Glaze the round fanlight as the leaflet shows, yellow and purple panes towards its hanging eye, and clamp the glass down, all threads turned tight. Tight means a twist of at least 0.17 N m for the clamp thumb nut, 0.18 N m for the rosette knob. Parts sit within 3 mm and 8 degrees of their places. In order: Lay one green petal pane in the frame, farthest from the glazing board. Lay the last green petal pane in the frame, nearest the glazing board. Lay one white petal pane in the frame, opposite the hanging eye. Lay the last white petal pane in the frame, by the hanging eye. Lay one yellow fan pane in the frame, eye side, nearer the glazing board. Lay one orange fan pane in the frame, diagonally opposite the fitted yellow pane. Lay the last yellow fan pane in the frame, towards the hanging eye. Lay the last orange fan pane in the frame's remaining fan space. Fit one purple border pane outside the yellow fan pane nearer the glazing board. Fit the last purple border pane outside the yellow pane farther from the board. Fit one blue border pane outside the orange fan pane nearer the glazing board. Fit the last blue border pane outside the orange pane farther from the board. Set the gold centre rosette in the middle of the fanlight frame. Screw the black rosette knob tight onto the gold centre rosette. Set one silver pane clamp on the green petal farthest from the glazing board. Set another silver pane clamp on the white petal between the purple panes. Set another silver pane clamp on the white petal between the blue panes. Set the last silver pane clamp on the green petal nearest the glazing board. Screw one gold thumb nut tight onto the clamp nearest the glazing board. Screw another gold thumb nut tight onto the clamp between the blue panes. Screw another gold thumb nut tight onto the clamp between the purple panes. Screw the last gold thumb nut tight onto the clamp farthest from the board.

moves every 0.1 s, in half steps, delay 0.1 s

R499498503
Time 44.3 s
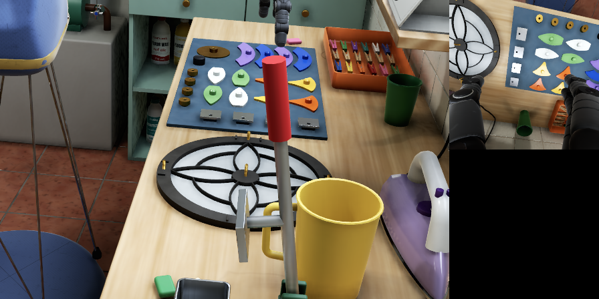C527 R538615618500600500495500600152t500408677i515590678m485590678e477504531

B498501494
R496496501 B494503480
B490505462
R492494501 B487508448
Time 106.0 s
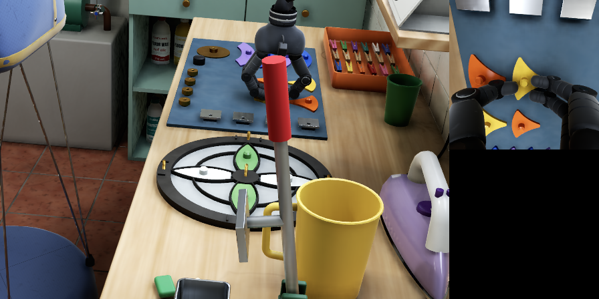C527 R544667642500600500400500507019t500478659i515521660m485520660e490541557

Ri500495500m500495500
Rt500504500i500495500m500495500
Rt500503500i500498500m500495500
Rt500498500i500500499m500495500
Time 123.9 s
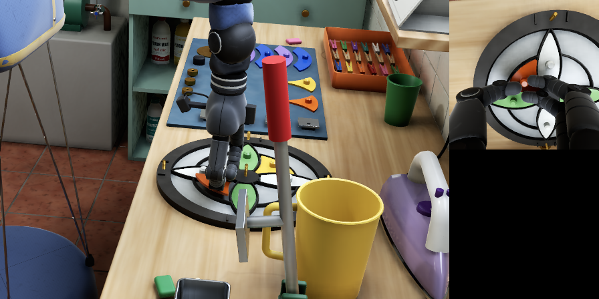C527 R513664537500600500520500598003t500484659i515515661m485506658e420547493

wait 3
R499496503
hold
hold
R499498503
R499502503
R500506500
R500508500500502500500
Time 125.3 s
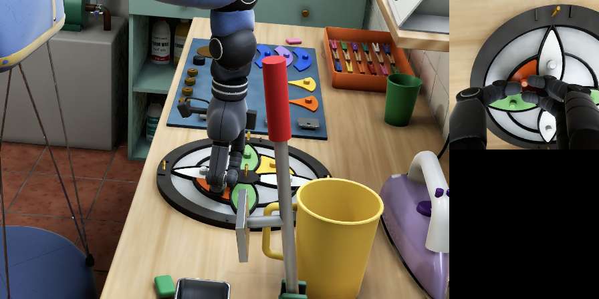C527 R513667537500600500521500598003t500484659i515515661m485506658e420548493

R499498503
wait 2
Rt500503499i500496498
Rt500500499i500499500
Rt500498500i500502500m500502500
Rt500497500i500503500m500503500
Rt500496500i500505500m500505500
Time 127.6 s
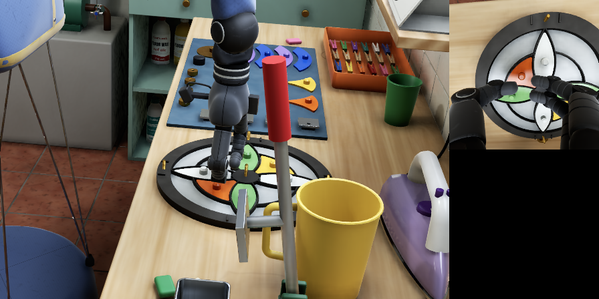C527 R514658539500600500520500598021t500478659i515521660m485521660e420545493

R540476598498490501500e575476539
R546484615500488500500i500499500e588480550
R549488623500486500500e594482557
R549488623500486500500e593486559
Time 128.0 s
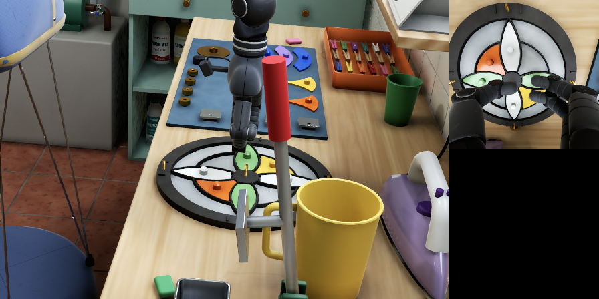C527 R523654560500600499512501599020t500478659i515521660m485521660e434539502

R550486625502488499500e591486564
R548488625502488499500e589488570
R547488624502488499500e586492573
R548490621502488499500e583494577
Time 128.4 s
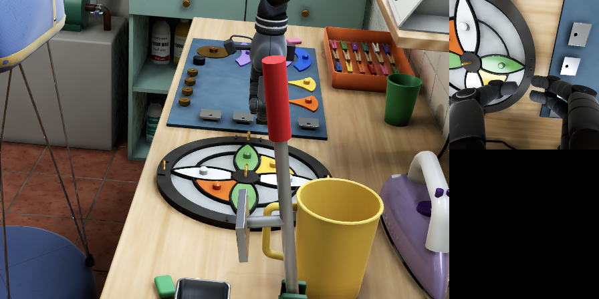C527 R534652586500600499503501600020t500478659i515520660m485521660e454534516

R549494623502486499500e583498581
R549498623502486499500e581502586
R550502625500488500500e581508591
R549504623502488499500e575508593
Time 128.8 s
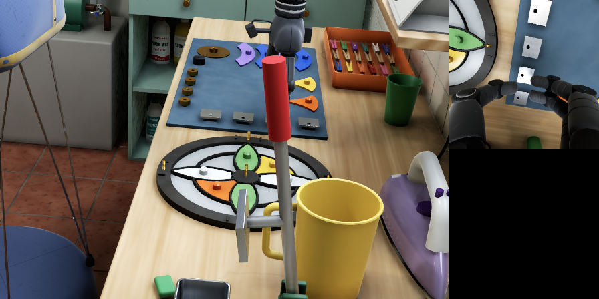C527 R544652612500600500493500600020t500478659i515520660m485521660e472532535

R549506623501486497500e570508596
R549506623501486497500e565510600
R549506623501488497500e562516604
R550506625501488497500e558516610
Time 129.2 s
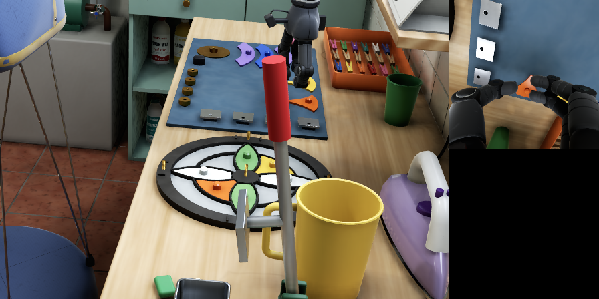C527 R555653638500600500484500599020t500478659i515520660m485521660e487533557

R547510619500488500500e551516609
R543512614500488500500
R534516590501490497500
R523524560501494497500
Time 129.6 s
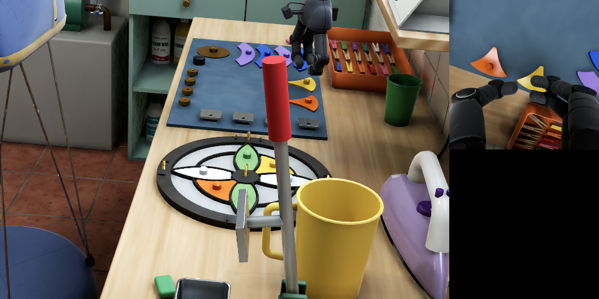C527 R565656663499600499475500597020t500478659i515520660m485521660e499536581

R511524530
R503518512
R498508501
hold
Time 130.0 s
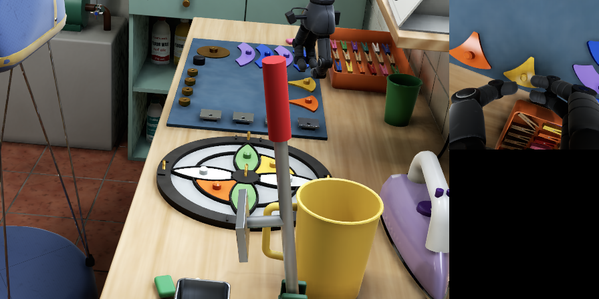C527 R568660668499600500474500596020t500478659i515520660m485521660e502540589

hold
R499498503
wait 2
R498498501
hold
R498498501
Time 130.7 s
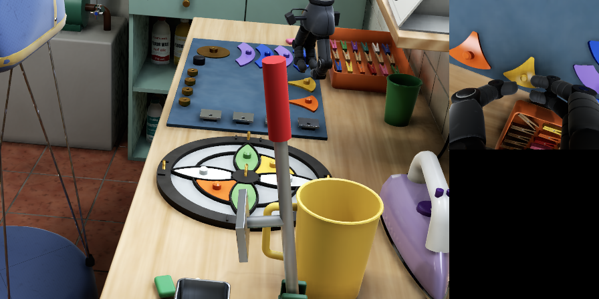C527 R568661668500600500474500596020t500478659i515520660m485521660e502540588

hold
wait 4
R496502502
R496508502
R499514503500498500500
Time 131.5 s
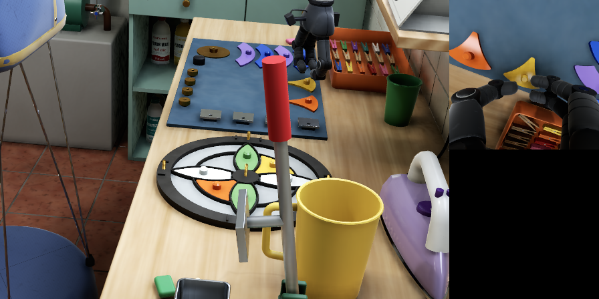C527 R568662668500600500474500596020t500478659i515520660m485521660e502541588

R499516503
R499516503
R499512503
R499508503
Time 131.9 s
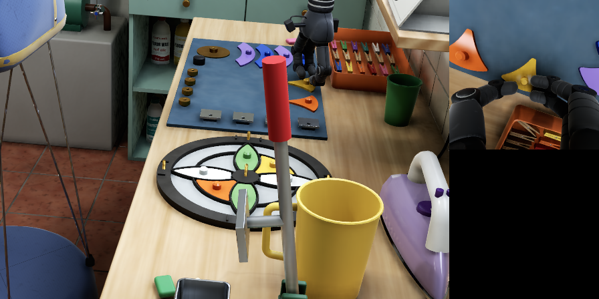C527 R568665668500600500473500596020t500478659i515520660m485521660e503543588

hold
R498500501
Rt500504500i500496500m500496500
Rt500505500i500495500m500495500
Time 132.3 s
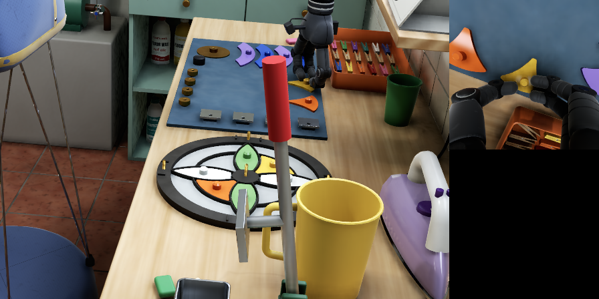C527 R568667668500600500473500596020t500478659i515520660m485521660e503544588

Rt500505500i500495500m500495500
Rt500504500i500495500m500495500
Rt500503500i500495500m500495500
Rt500499500i500500499m500495500
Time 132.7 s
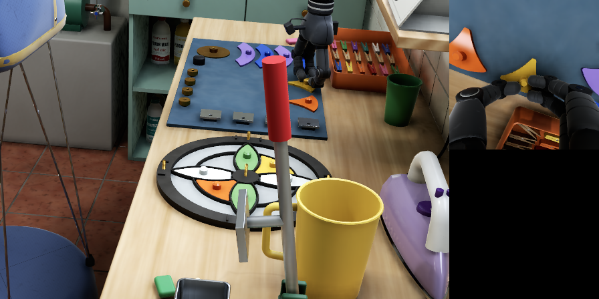C527 R568667668500600500473500596009t500483659i515515661m485515660e503544588

Rm500495500
Ri500501499m500495500
Rt500501500i500499500m500500499
Rt500503498i500497499m500499498
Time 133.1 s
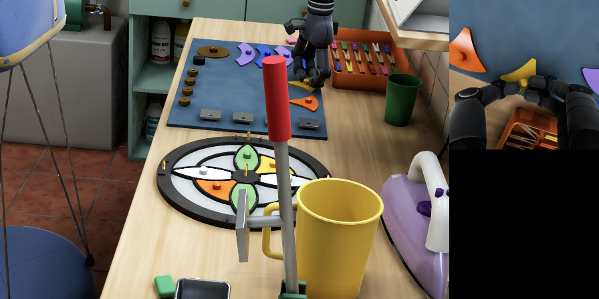C527 R568667668500600500473500596008t500482659i515516660m485509660e503544588

Rt500506497i500495498m500499498
Rt500506497i500495498m500497499
Ri500495498m500497499
Rt500506497i500494497
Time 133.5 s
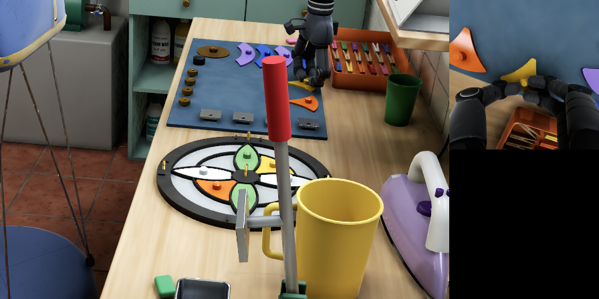C527 R568667668500600500473500596005t500484658i515515660m485508658e503544588

Ri500493497m500498499
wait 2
R497496503
R497492503e500494504
R499480503
R500464500
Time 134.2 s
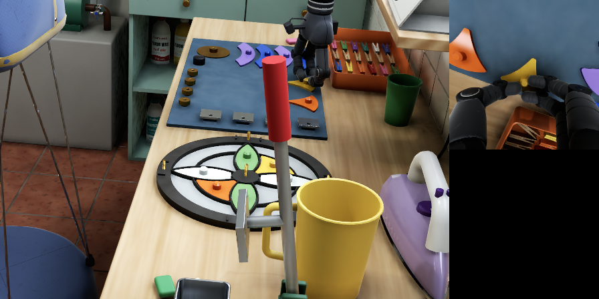C527 R568666668500600500473500596003t500484658i515515660m485506657e503543588

R495454489500502500500
R490452469500506500500
R485460437500512500500
R478472409500516500500e468484420
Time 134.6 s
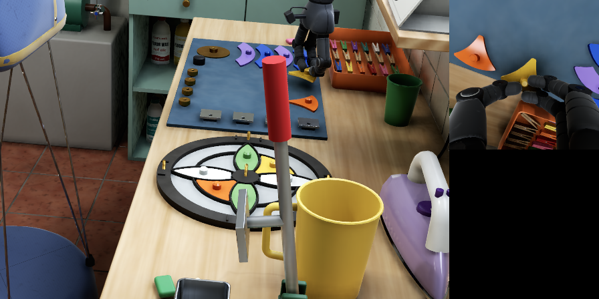C527 R567658665500600500475500597003t500484658i515515660m485506657e501538585

R474482389499520498500
R471486382499520494500
R471488377498522496500e448496394
R471488377499522503500e450498409
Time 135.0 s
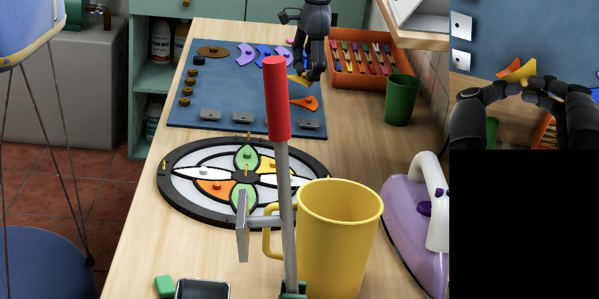C527 R562654642503600500488500599003t500484658i515515660m485506657e492535564

R472488379500522504500e451502415
R471488377501522506500e447504416
R471490377500522504500e445506422
R470492375499522503500e440508422
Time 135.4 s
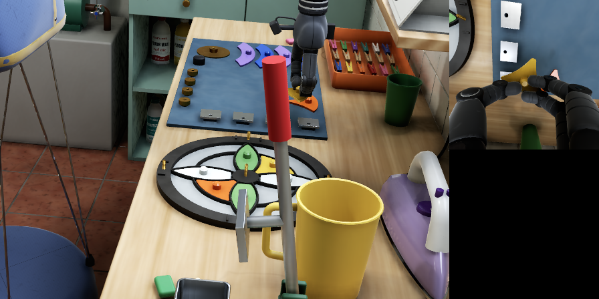C527 R556652616501600501504499600003t500484658i515515660m485506657e480534544

R472496379498522501500e440508426
R472500379498522501500e438514427
R471506377498522501500e438516431
R470508375498522501500e437520434
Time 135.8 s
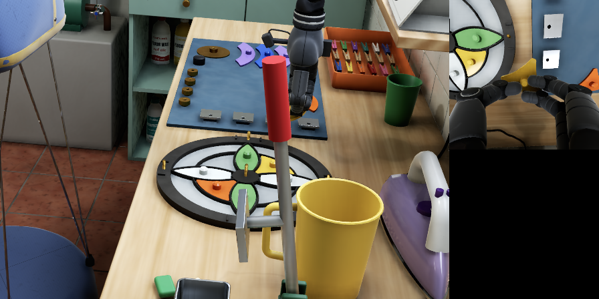C527 R550652589501600501520499598003t500484658i515515660m485506657e466536527

R470506375498522501500e437518438
R471506377498522501500e438516445
R471504377498522501500e437518447
R472506379498522501500e441522452
